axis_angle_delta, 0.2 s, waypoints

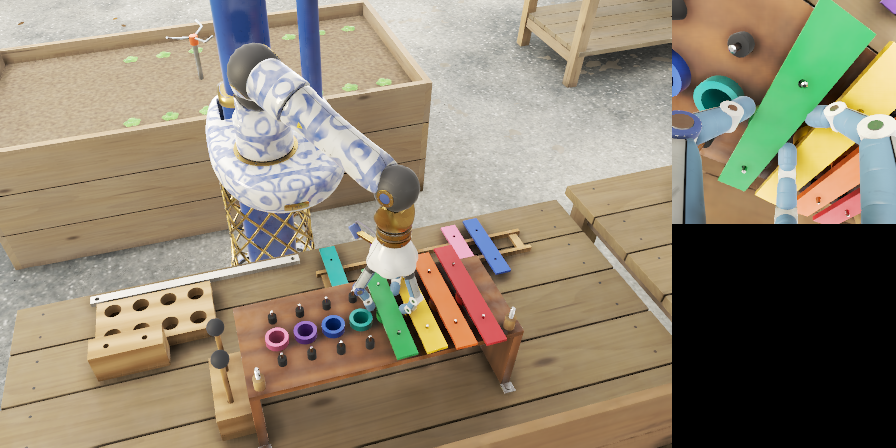R 615 135 191, 6 -3 -100, 0 100 -3, 46, tips 0 -37 147, 22 16 143, -23 18 144. Base. Camera 1298 -125 1040, -72 17 -67, 26 97 -3

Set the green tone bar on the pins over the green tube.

position: -0.1 0.1 1.4; rotation: -0.99 -0.13 -0.05 0.1; gripper: 5.3; thumb: 0.0 0.1 0.0; index: 0.7 0.4 0.2; middle: -0.2 0.2 0.1
base: 0.0 0.0 0.0
